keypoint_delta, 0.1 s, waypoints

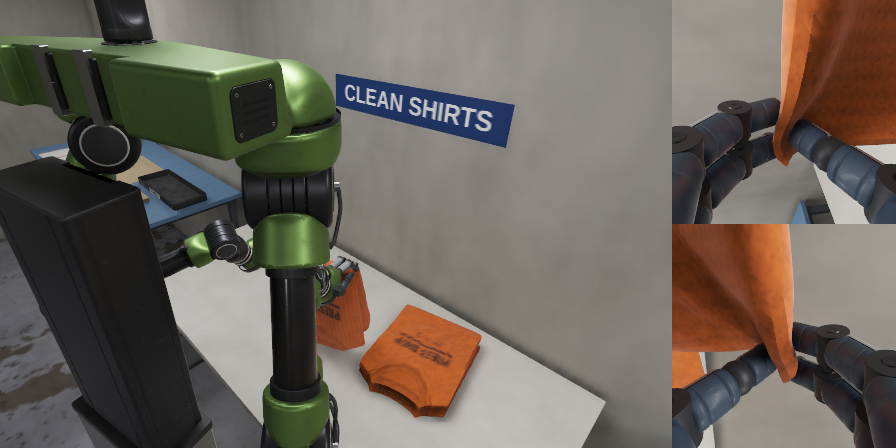R 34 627 851, 52 24 82, 13 -97 20, 2, tips 0 -11 144, 12 8 146, -12 7 147. L -165 627 980, 52 24 82, -13 97 -20, 2, tips 0 11 144, 12 -9 147, -12 -7 147. Base. Camera 1017, 0 50 87, 100 1 0

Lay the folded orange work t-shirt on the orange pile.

R499500500501495501500504499t500524487i500480490m500477487 L500500500499496502498504500t500476487i500522489m500522489 B486445494
